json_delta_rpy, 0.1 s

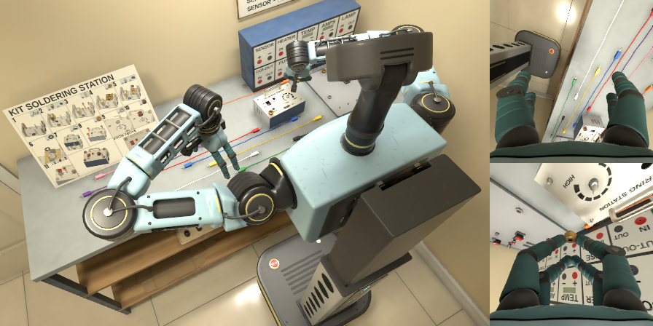R 552 -187 134, 43 -36 -83, 63 78 -1, 12, tips 18 -15 130, 19 13 130, -19 6 131, -19 -5 131. L 298 245 216, 0 1 -100, 94 35 1, 112, tips 19 66 131, 19 -66 131, -19 -66 131, -19 66 131. Base. Camera -211 353 963, 51 -20 -84, -43 -90 -5

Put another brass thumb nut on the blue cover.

{"right": {"position": {"x": 3.6, "y": 24.6, "z": 0.0}, "rotation": {"roll": 0.0, "pitch": 0.1, "yaw": 3.1}, "grip": 0.00}}
